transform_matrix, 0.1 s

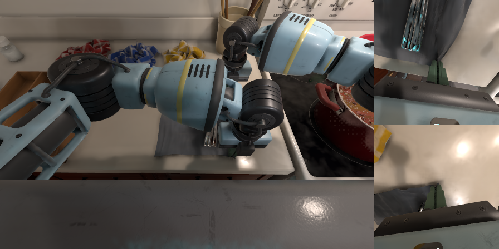R 567 -137 927, 0 0 -100, 0 -100 0, 2. L 335 -132 927, 0 0 -100, 0 -100 0, 2. Base. Head 0 57. Camera 150 0 1361, 54 0 -84, 0 -100 0
right matrix: 1.000 0.002 -0.002 0.567 0.002 -1.000 0.000 -0.137 -0.002 0.000 -1.000 0.927; gripper: 0.002
left matrix: 1.000 -0.002 -0.002 0.335 -0.002 -1.000 -0.004 -0.132 -0.002 0.004 -1.000 0.927; gripper: 0.002
base: 0.000 0.000 0.000
head: 0.000 1.001

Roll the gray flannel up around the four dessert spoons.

right matrix: 1.000 0.002 -0.004 0.567 0.002 -1.000 0.000 -0.135 -0.004 0.000 -1.000 0.925; gripper: 0.005
left matrix: 1.000 -0.002 -0.004 0.336 -0.002 -1.000 0.000 -0.130 -0.004 0.000 -1.000 0.924; gripper: 0.006
